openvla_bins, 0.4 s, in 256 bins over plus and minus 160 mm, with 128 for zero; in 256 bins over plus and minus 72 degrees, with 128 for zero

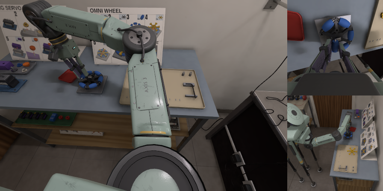R -294 -110 587, 21 67 71, 96 0 -28, 21. Base. Camera 489, 0 -62 -79

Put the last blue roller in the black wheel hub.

107 133 143 127 123 120 27 128 128 128
